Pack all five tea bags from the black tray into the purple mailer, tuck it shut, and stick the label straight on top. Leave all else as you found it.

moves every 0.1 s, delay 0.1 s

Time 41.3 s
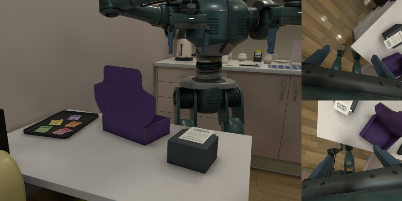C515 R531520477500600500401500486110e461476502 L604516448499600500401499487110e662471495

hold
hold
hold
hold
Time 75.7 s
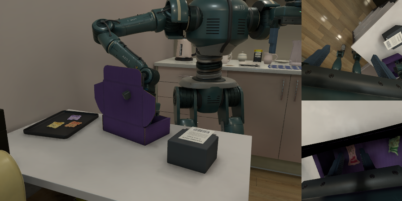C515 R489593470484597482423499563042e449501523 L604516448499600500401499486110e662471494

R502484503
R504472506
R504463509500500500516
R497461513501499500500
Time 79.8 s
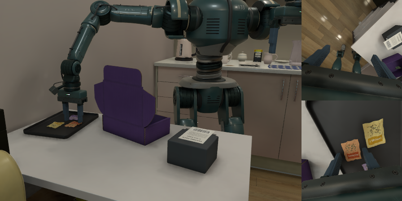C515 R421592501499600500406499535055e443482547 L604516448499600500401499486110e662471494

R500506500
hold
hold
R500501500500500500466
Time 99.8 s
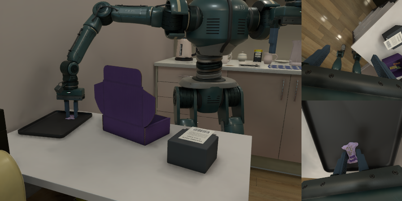C515 R412594524500600500400500504021e444481559 L604516448499600500401499486110e662471494

hold
R500500500
R500497500
R500493500
R500484500
R500476500
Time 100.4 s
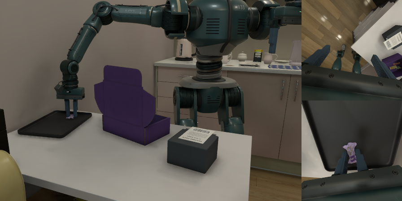C515 R412593524500600500400500504021e444480560 L604516448499600500401499486110e662471494

R500470501
R500468500
R500474500
R500483500
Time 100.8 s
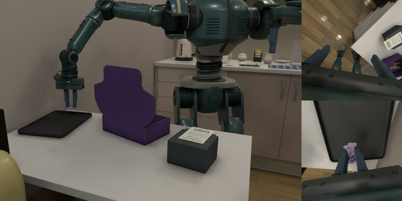C515 R412581524499600500400499504021e446474567 L604516448499600500401499486110e662471494

R500492500
hold
hold
hold
hold
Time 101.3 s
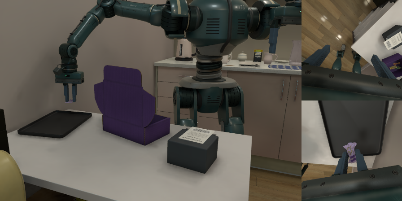C515 R412576524499600500400499504021e447472569 L604516448499600500401499486110e662471494

R500501499
R500501499500501500500
hold
hold
R508498499500501500497
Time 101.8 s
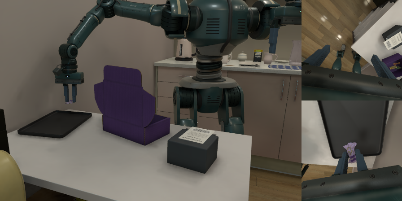C515 R412577524499600500400499505021e447472569 L604516448499600500401499486110e662471494

R518495498500503500496
R531491497500506499500
R542487496500508499500e507484511
R548486494500510500500
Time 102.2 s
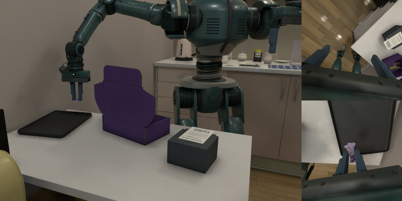C515 R422574523500600500401500511018e448469570 L604516448499600500401499486110e662471494

R551487491500511500500
R552491486500511499500
R552495481500511498500
R550498477500511499500e495505487
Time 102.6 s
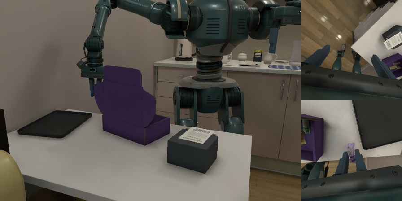C515 R444569518499600500404499526017e450462572 L604516448499600500401499486110e662471494

R550499475500511499497e492512484
R550499474500511499496e490516480
R549499474500511499500
R547502472500511499500
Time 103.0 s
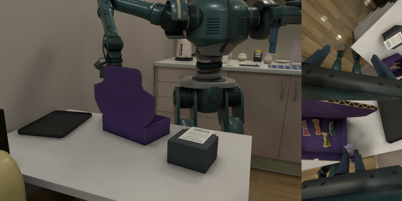C515 R465568507499600500409499541014e447466564 L604516448499600500401499486110e662471494

R545505469500511499500
R540509465500511499500
R535513462500511499500
R529519465500509500497
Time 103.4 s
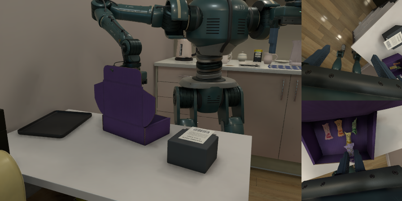C515 R483571493500600501416499555014e444478548 L604516448499600500401499486110e662471494

R523525471500507500496
R514532482500505500509
R507536491499503500497
R502534498
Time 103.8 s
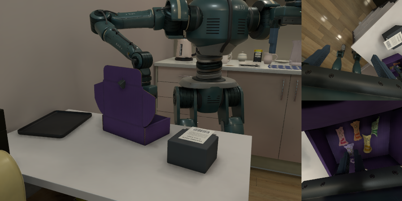C515 R491583482499600501422499563013e446491531 L604516448499600500401499486110e662471494

R500528500
R499519500
R500511500500500500530
R500505500
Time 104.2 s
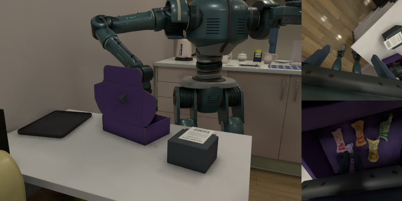C515 R491593482499600500422499563012e447497527 L604516448499600500401499486110e662471494

hold
hold
hold
hold
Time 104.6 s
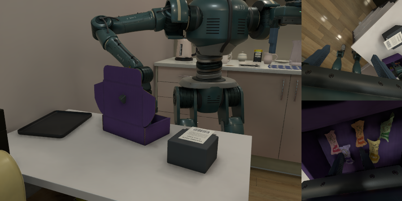C515 R491594482499600500422499563041e448498526 L604516448499600500401499486110e662471494

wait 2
R500493500
R500484500
R500470499
R502460499500499500500
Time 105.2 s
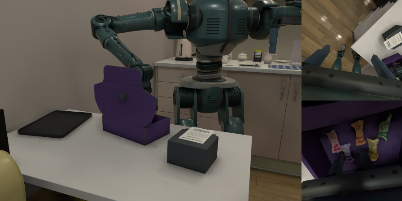C515 R491591482500600500422499563042e447496527 L604516448499600500401499486110e662471494

R509458496500496500500
R518461491500492499500
R529466486501487500500
R537470482501483500500
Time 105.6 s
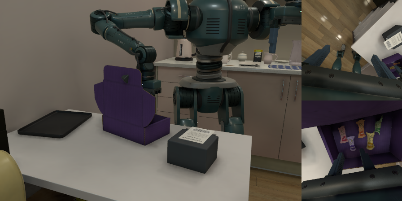C515 R495574480500600500419500558042e446492530 L604516448499600500401499486110e662471494

R540472480500481500500e514513466
R541473480500481500500e518510462
R541473480500481500500
R541473480500481500500
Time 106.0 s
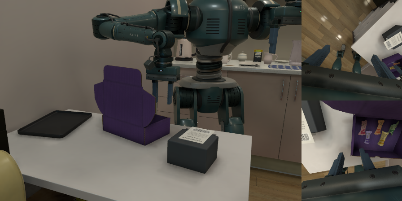C515 R511561472500600500406500534042e452497516 L604516448499600500401500486110e662471494

R541473480500482500500
R541473480500482500500
R539474480500482500500
R536476482500483500500
